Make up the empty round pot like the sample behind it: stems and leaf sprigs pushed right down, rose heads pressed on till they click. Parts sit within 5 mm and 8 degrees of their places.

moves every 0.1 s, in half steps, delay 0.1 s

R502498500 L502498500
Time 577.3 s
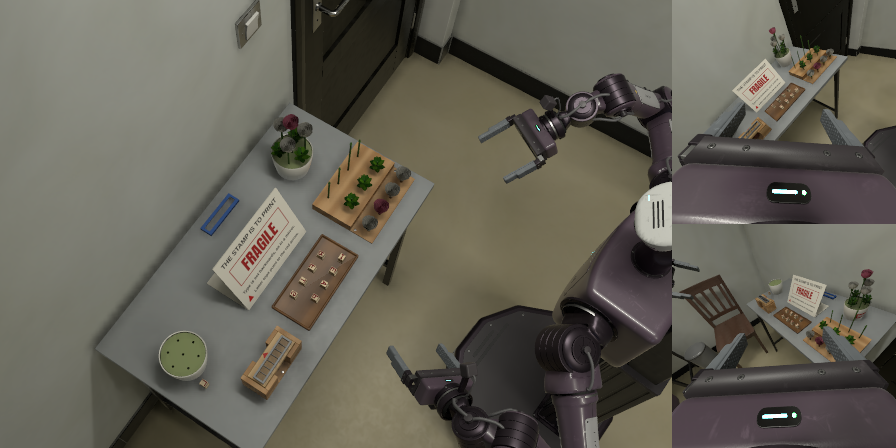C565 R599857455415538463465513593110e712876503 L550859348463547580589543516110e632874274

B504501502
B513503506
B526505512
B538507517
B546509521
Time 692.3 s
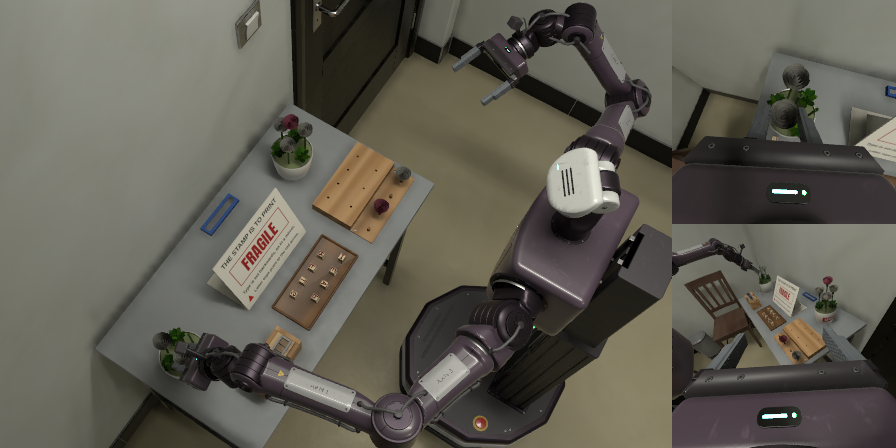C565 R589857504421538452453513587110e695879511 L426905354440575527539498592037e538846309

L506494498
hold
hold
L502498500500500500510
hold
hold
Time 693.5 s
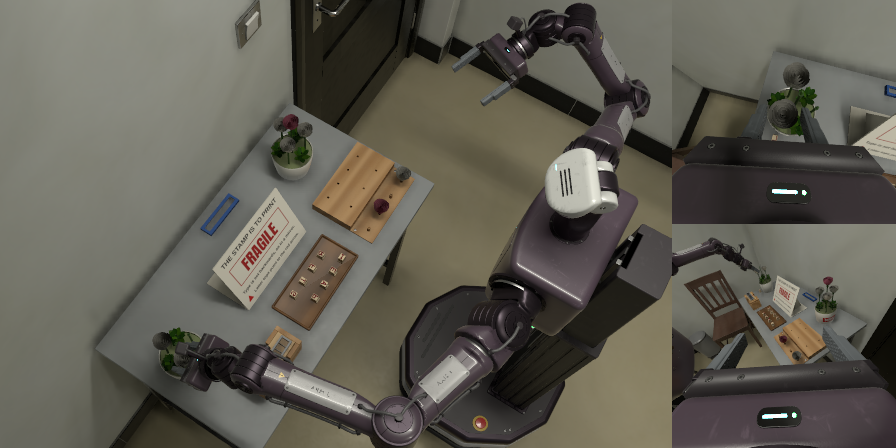C565 R589857504421538452453513587110e695879511 L427904354440575528540498592047e538846308

L558462499
L578464517500502498500
L581482547500506500500
L577502571500508500500
L573514581500508498500
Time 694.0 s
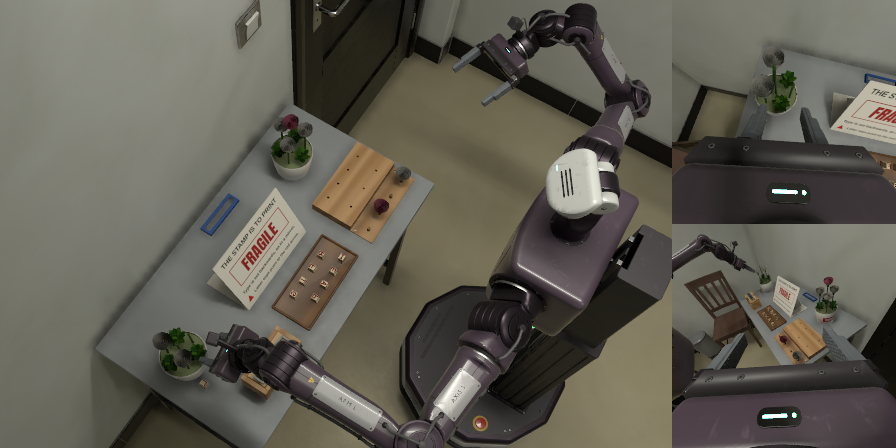C565 R589857504421538452453513587110e695879511 L445897359441575529542498591047e547852299

L573514583500508500500
L575514581500510500500
L575514579500510500500
L575514581500508500500
L575514581500508498500
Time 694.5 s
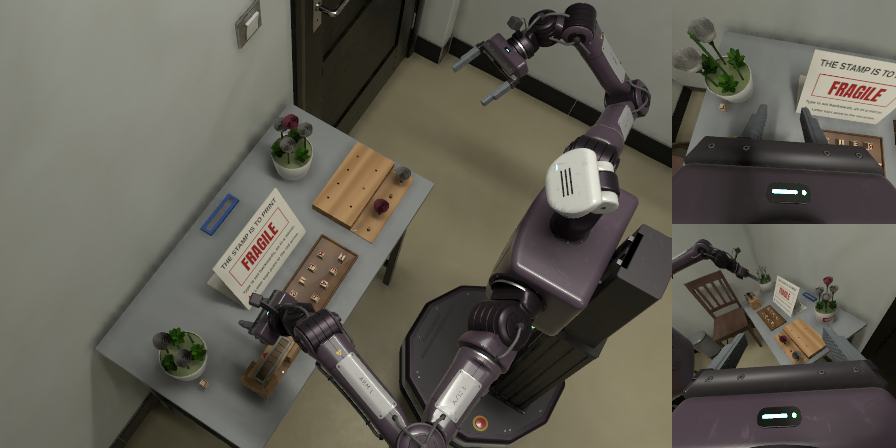C565 R589857504421538452453513587110e695879511 L465902381443575534549498587047e549853298

L573512581500508498500
L573512581500508500500e470472528
L573514579500508500500e465464535
L573512579500510500500
L575514579500510500500
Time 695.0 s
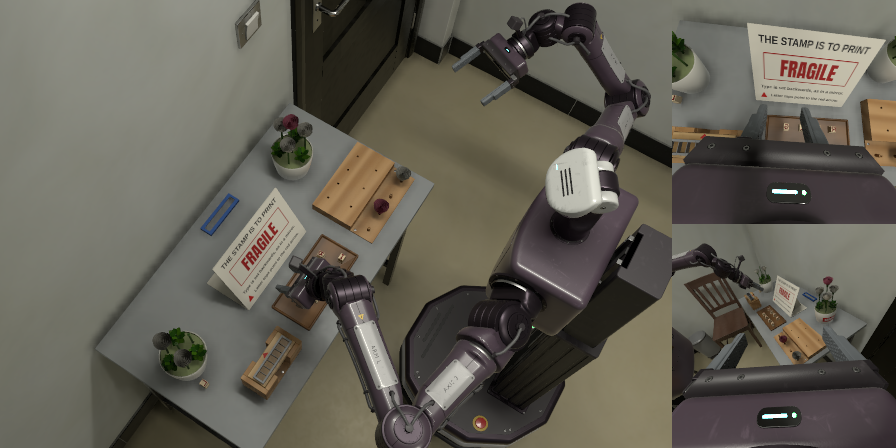C565 R589857504421538452453513587110e695879511 L485905404446576537555498583047e542847304

L573514579500508500500
L573514579500508500500
L573514579500508500500e451458591
L573512581500508500500e456456601
L573512579500508500500e462464611
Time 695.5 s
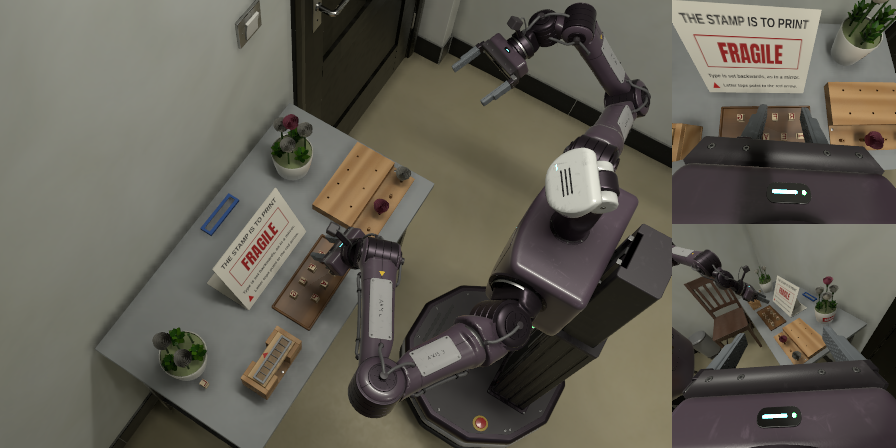C565 R589857504421538452453513587110e695879511 L506910425449576541562499579047e529837323

L575514579500508500500e468472619
L575514579500508500500e476482622
L573512579500508500500e488486624
L573512577500510500500e500492622
L573512577500510500500e510496620
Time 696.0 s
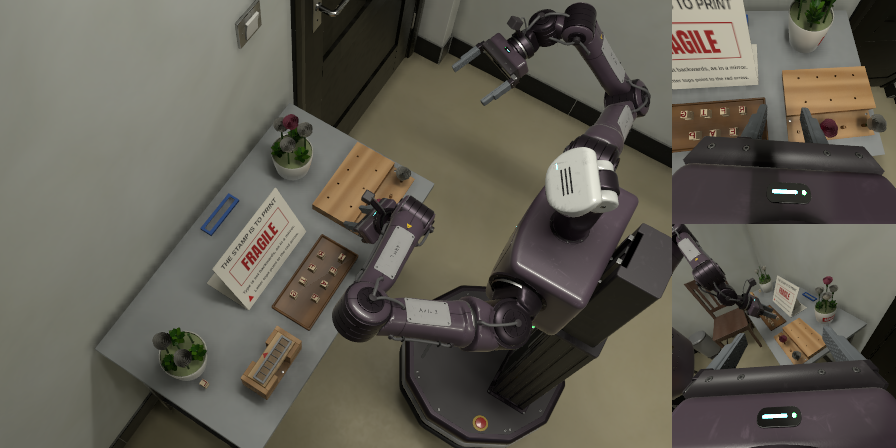C565 R589857505421538452453513587110e695879511 L527914448452576545568499574047e523830357

L573514577500508500500e518502618
L573512577500508500500e526508612
L573512577500508500500e534512605
L573512577500508500500e540514599
L571516577500508500500e543518591
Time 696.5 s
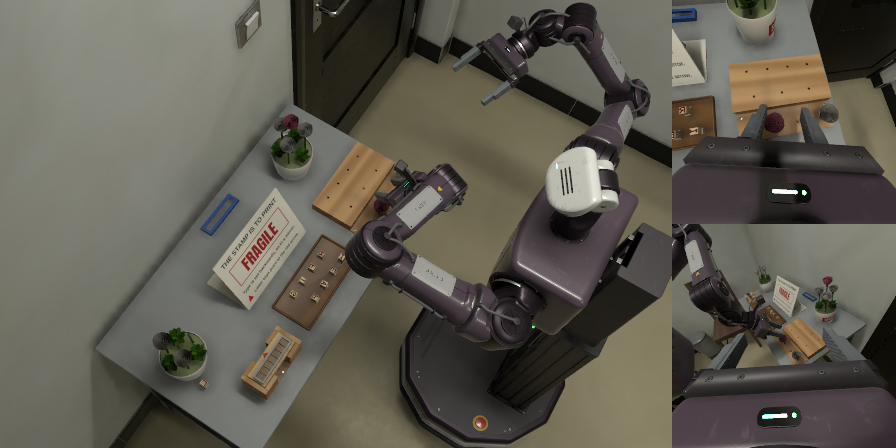C565 R589857505421538452453513587110e695879511 L547918469456576548573500568047e529830388

L563524573500508500500
L551538565500508500500
L525552548
L502560528502502500500
L492552514
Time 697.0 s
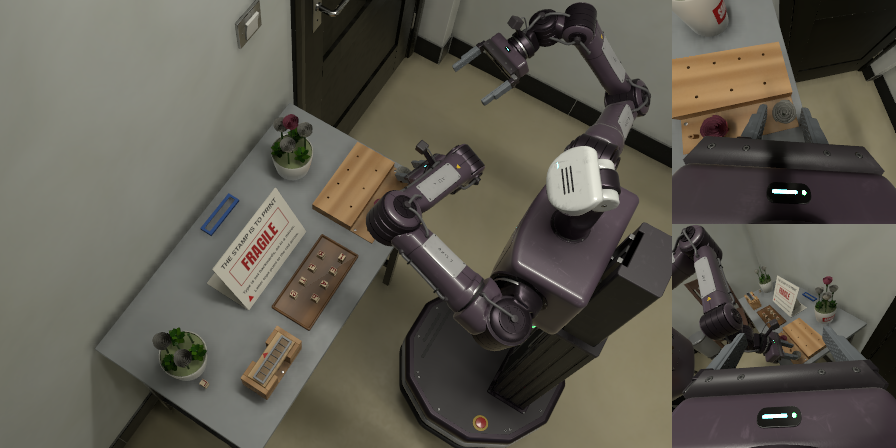C565 R589857505421538452453513587110e695879511 L560928487458576549577500564047e540838408

L492538506
L494520502
hold
hold
hold
hold
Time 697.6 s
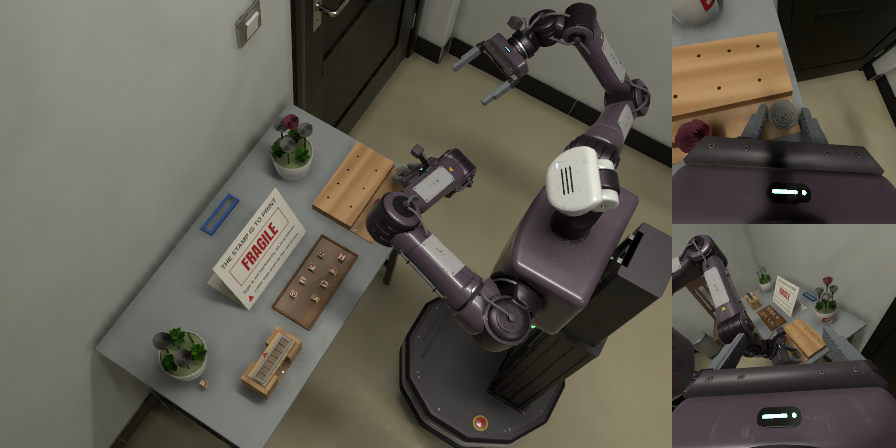C565 R589857505421538452453513587110e695879511 L559936489458576550577500564047e541843410

hold
hold
L498498496
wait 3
L502498498500500500478
hold
hold
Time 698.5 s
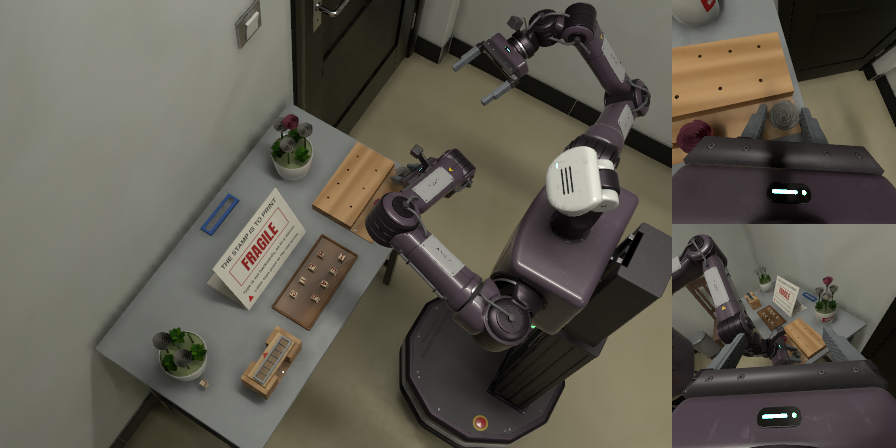C565 R589857505421538452453513587110e695879511 L558936489459576550577500564047e540843410

hold
hold
hold
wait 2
L500476496
L498452494
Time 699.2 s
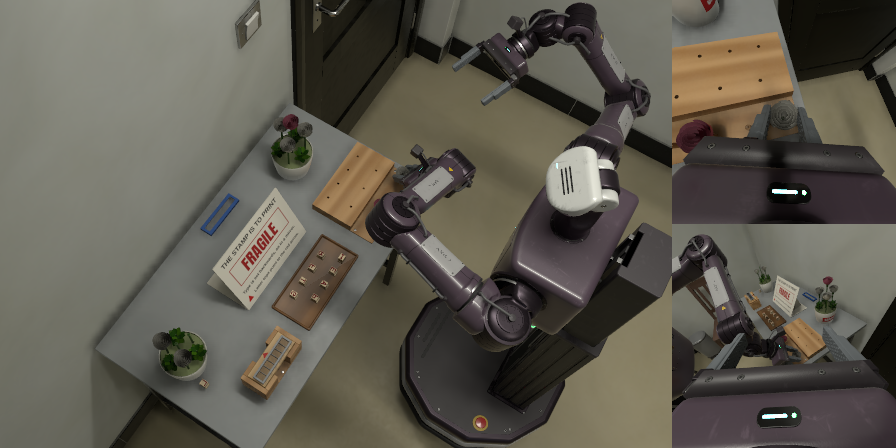C565 R589857505421538452453513587110e695879511 L558935489459576550577500564037e540843410

L488428486e490458476
L476416474500498500500e483448462
L457428457500492500500e477456452
L441452441500484500500e473470446
L429470431500480500500
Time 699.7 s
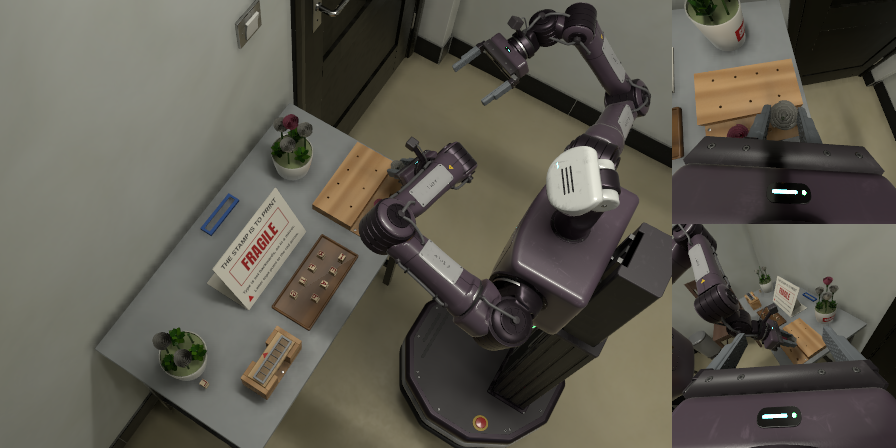C565 R589857504421538452453513587110e695879511 L551917482457576548574500567037e536832401

L421480425500480500500
L421486421500482500500
L421488421500482500500
L421486421500482502500e479492422
L421486423500482502500e485490420
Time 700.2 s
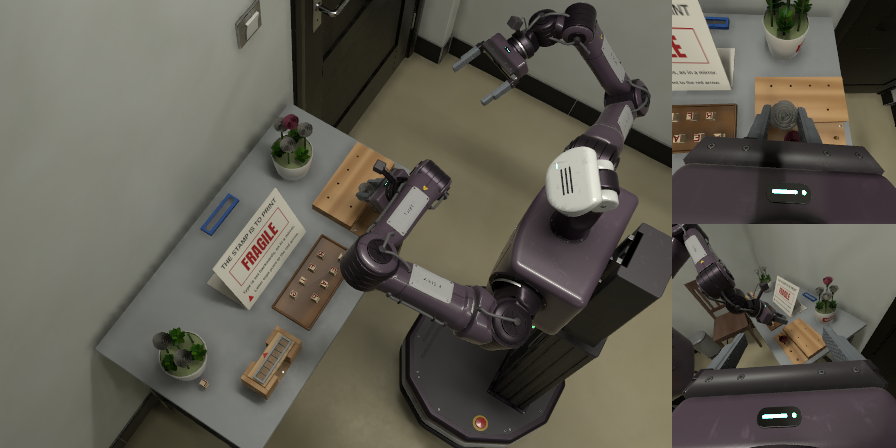C565 R589857504421538452453513587110e695879511 L529912462449576540561499579037e527829381

L423486423498482500500
L421486423500482500500
L421486421500482500500
L421486421500482500500
L423486421500482500500e505504424
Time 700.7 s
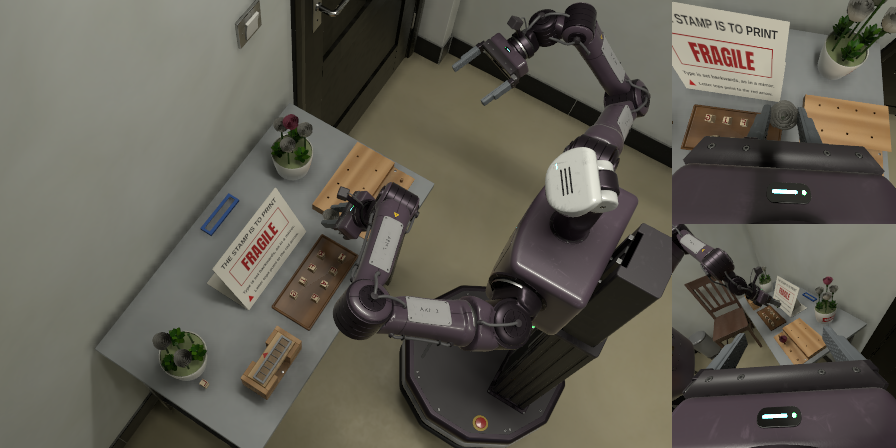C565 R589857504421538452453513587110e695879511 L506908442443576531547500588037e523829357

L423486421500482500500
L421484421500482500500
L423486421500482500500
L423486421500482502500
L423486423500484502500e515512454
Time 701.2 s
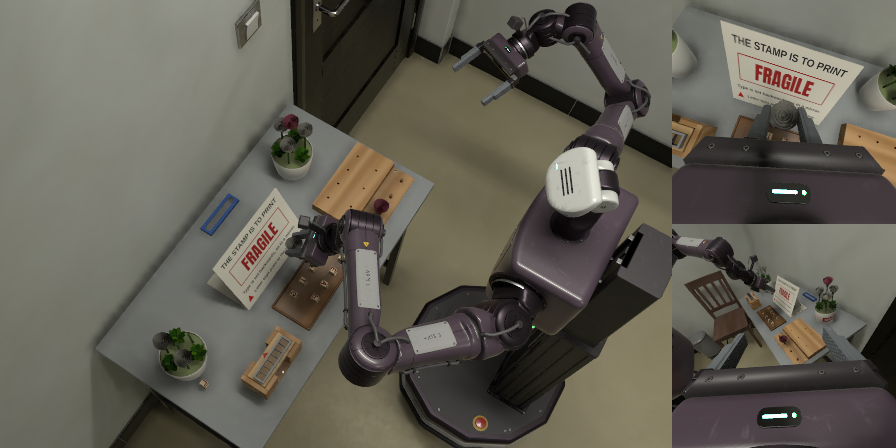C565 R589857504421538452453513587110e695879511 L484905421439576521531499595037e525832336

L421486423500482500500e515508460
L423484421500482500500e513510466
L423484421500482500500e512510472
L425486423500482502500e510510478
L425486423500482502500e508510482
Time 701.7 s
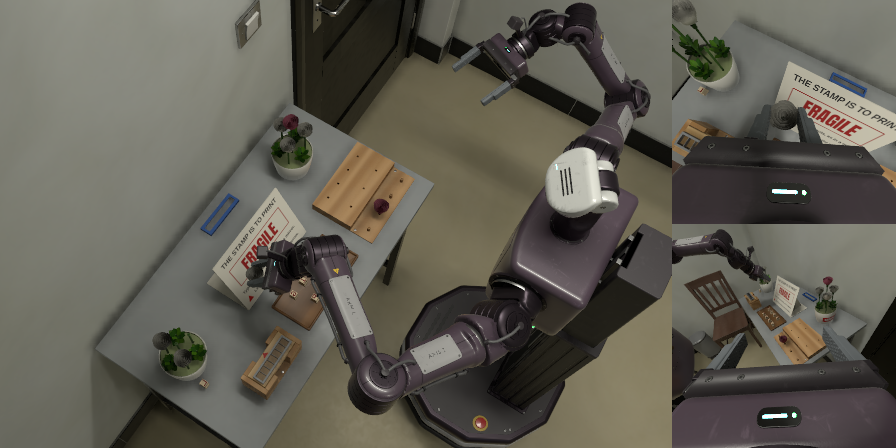C565 R589857504421538452453513587110e695879511 L462901400436576510515499599037e529835324

L425486423500482500500e504502492
L427486425500484500500
L435486435500486502500
L451490449500488502500
L469492466500492500500
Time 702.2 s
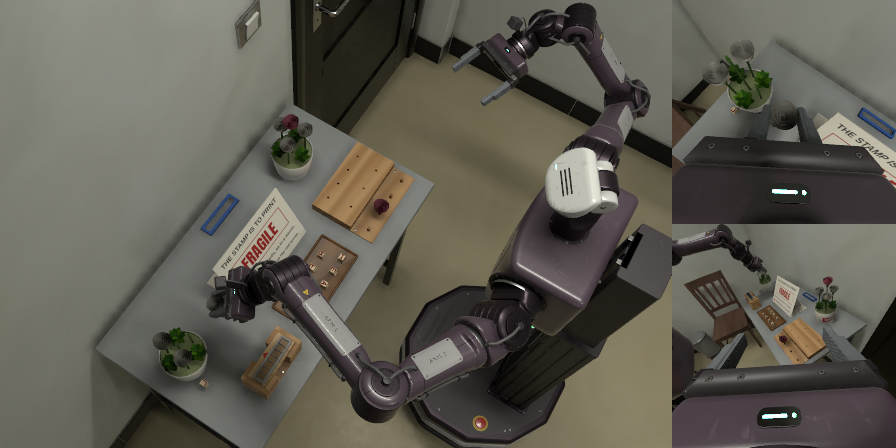C565 R589857504421538452453513587110e695879511 L442898381435576500500499600037e531836321

L486494484500496500500
L498496494
hold
hold
hold
hold
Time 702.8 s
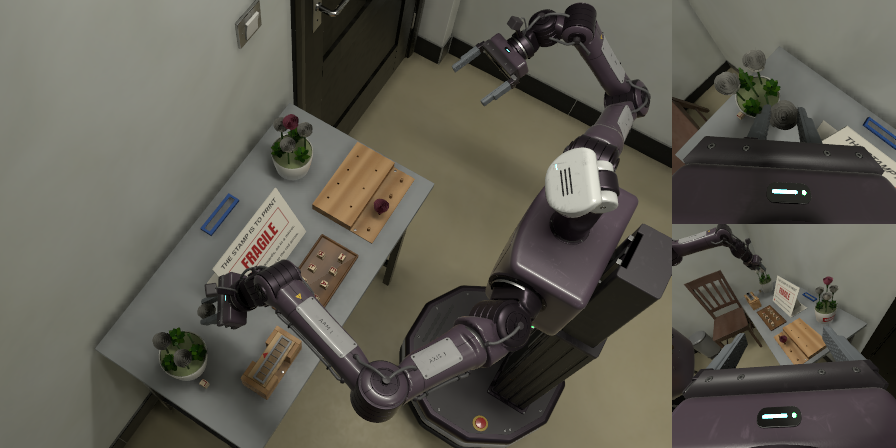C565 R589857504421538452453513587110e695879511 L439897378435576499497499600037e530837321

L504500502
hold
hold
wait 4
L488500488
L472500474
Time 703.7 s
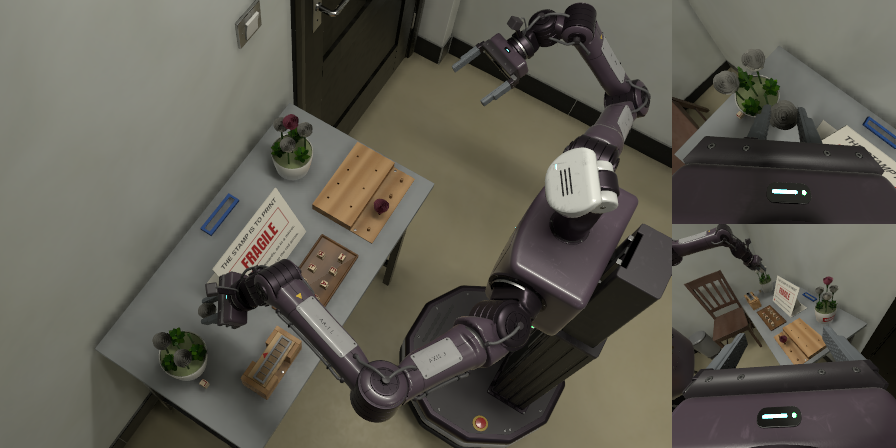C565 R589857504421538452453513587110e695879511 L439898378435576499497499600037e530837321

L459502463
L453504457
L463510465500500502500
L480518480
L494518490
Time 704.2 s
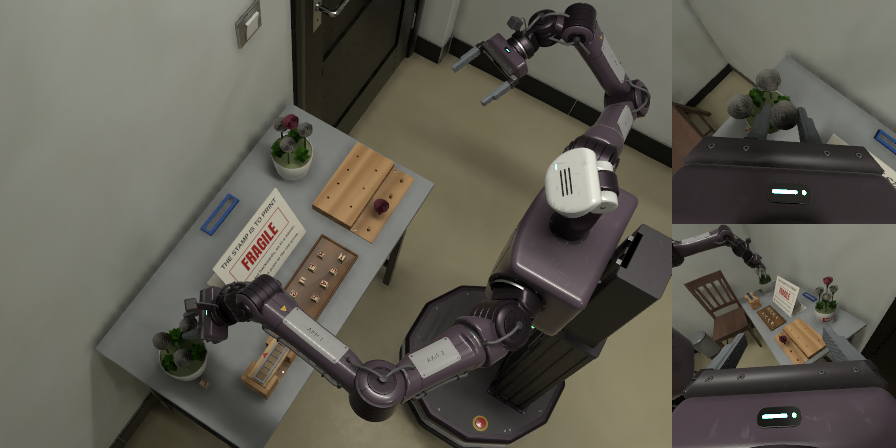C565 R589857504421538452453513587110e695879511 L428899370435576499497499600037e530838322

L500516498
L504516500
L502514500
L502514498
L504516498
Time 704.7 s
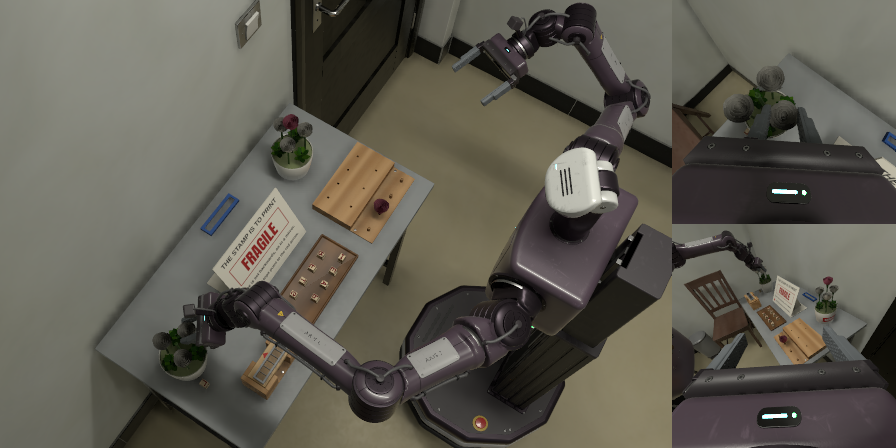C565 R589857504421538452453513587110e695879511 L427904369435576499497500600037e529840322

L504522498
L502526498
L500526494
L502524494
L504512494
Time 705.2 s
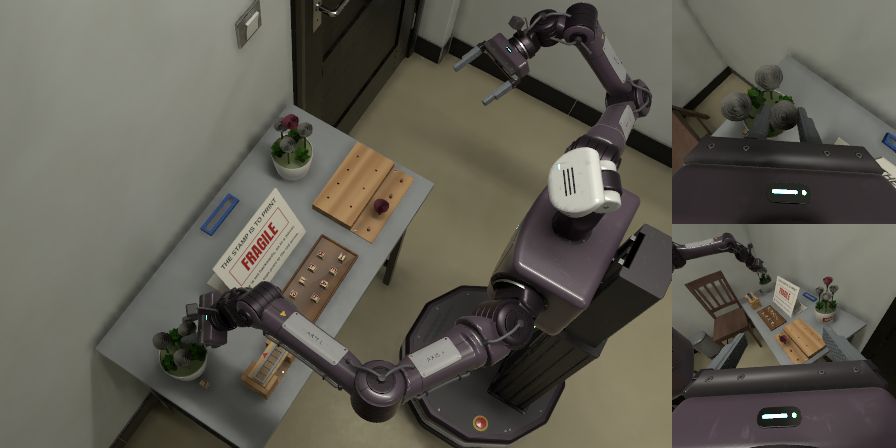C565 R590857504421538452453513587110e695879511 L427905370433574499497499600037e529841322

L506498494500500496500
L504494494500500498500
hold
hold
hold
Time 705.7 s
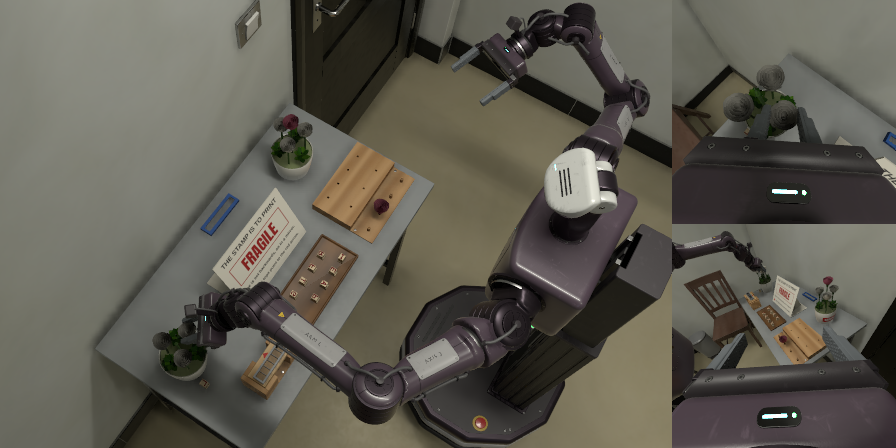C565 R589857504421538452453513587110e695879511 L428904369434575498497500600037e529840321

hold
hold
L504498500500500500510
hold
hold
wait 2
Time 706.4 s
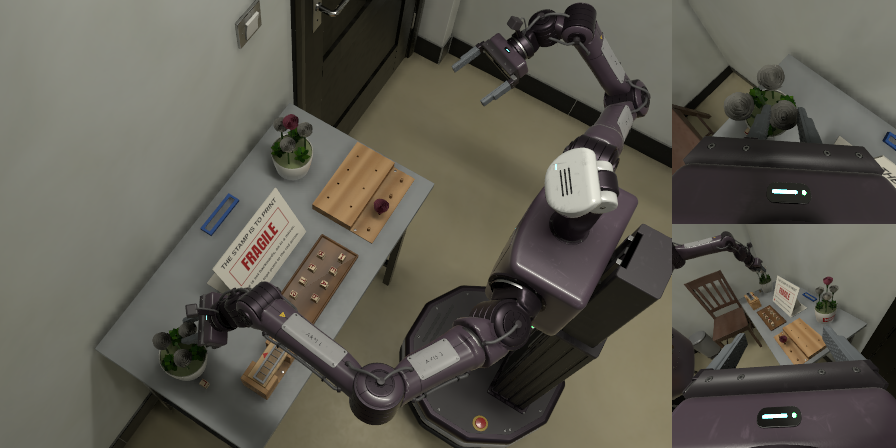C565 R589857504421538452453513587110e695879511 L428904369434575498497500600037e530840321

hold
L510490500
L524478500
L546466507
L568462519
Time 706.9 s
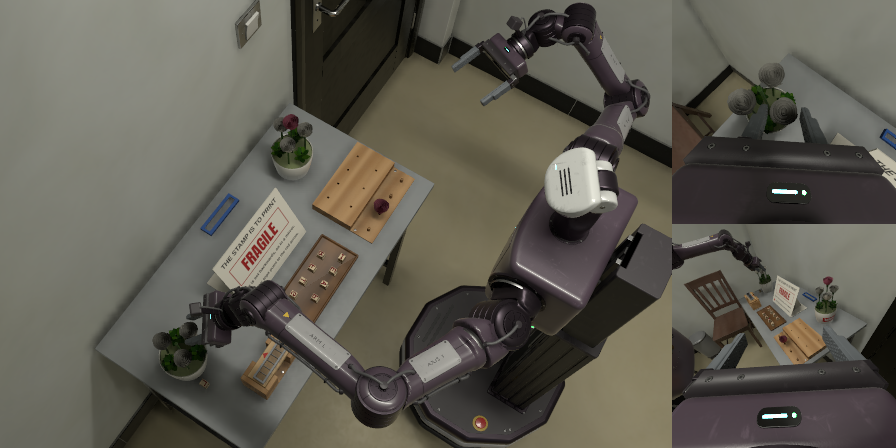C565 R589857504421538452453513587110e695879511 L432901369434575498497500600047e531840319

L581474535500506500500
L581496553500514498500
L579514565500518498500
L579520569500520498500
L581520569500518500500
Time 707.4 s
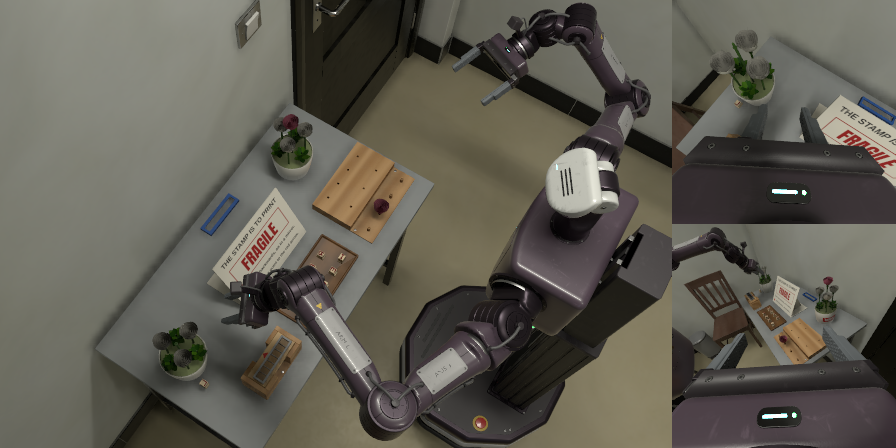C565 R589857504421538452453513587110e695879511 L453899382434575506508500600047e534841314

L581518569500518500500
L581518571500518498500e488490518
L581520569500518498500e482484530
L581518571500518500500e481484534
L581518569500518500500e479486538
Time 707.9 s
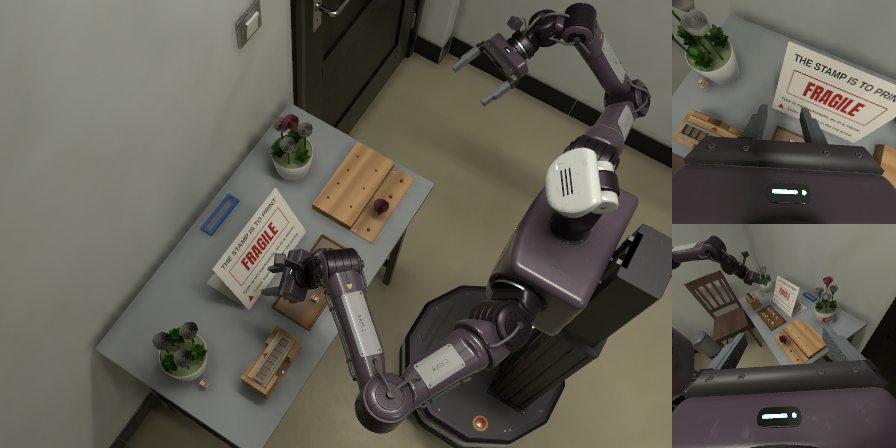C565 R589857504421538452453513587110e695879511 L475904401436575516525500597047e532840317

L581518569500518498500e477484544
L581518569500518498500
L581518569500518500500
L581520567500516500500
L581518569500518500500e475486578
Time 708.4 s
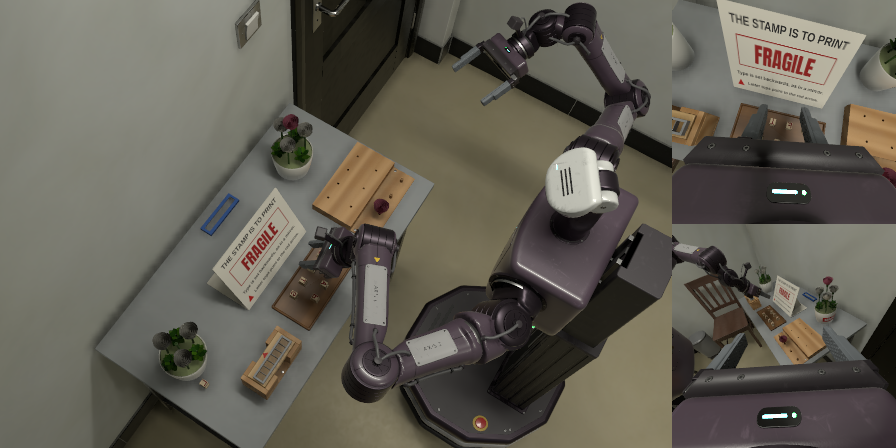C565 R589857504421538452453513587110e695879511 L498909420440576526540500591047e526836330

L581518569500518498500e479486584
L581518569500518498500e485484592
L581518567500518500500
L581518567502518500500
L581518567502518498500e504498600
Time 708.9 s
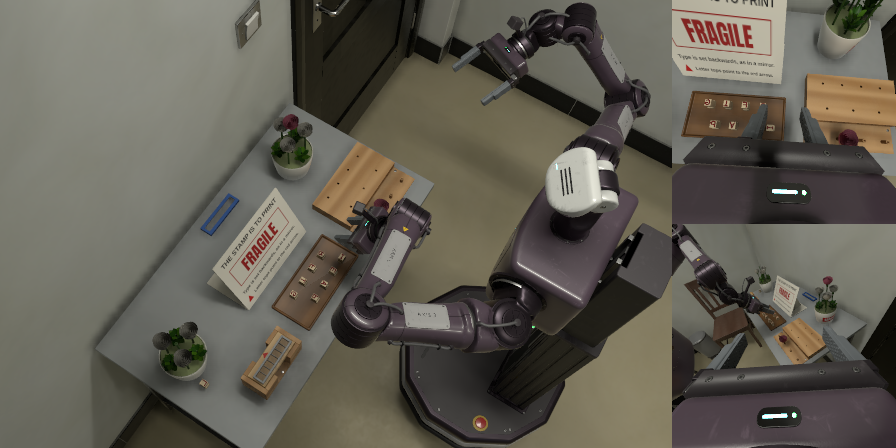C565 R589857505421538452453513587110e695879511 L520915439445576536555501583047e522832354

L581518567500516498500e516480606
L581518567500518500500e524482604
L573524563500518500500e521506590
L559536555500514500500e515524574
L535548543502510500500e511534556
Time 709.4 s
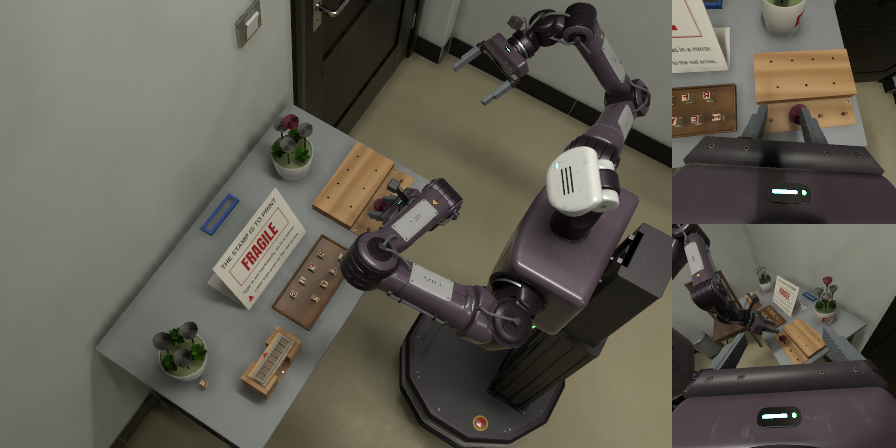C565 R589857505421538452453513587110e695879511 L542921457452576544568500573047e526830382

L510558530e501544532
L496556518e494550516
L492546510e494540506
L494528504
L498510500
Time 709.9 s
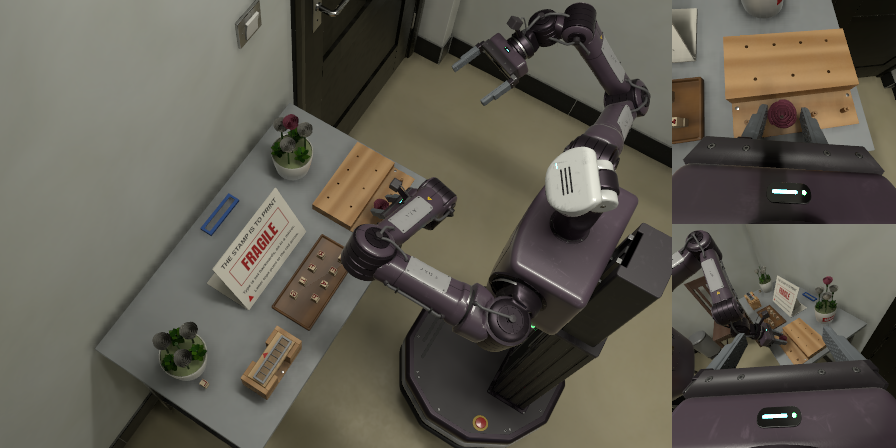C565 R589857504421538452453513587110e695879511 L543935464454576545570500571047e527841391

hold
hold
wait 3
L500498496
hold
L500498496
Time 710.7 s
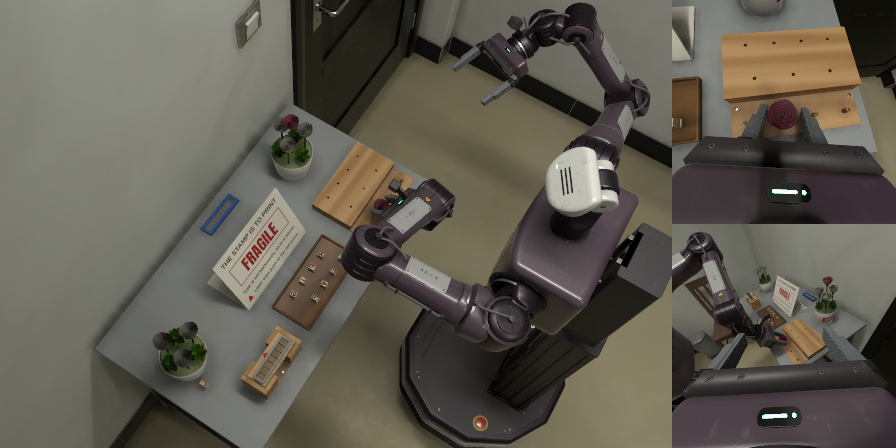C565 R589857505421538452453513587110e695879511 L543936464454576546570500571047e527842391

hold
hold
L500498498500500500478
hold
hold
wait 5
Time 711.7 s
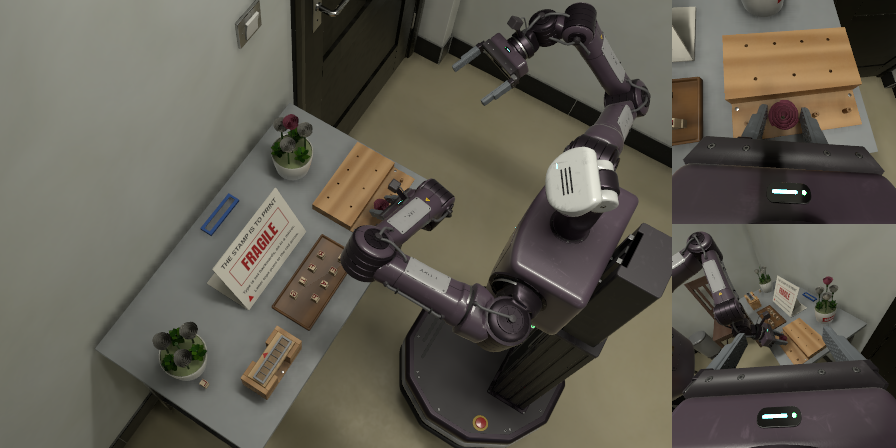C565 R589857505421538452453513587110e695879511 L543936464454576546570500571041e527842391

hold
hold
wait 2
L500478498
L500454496
L492430488
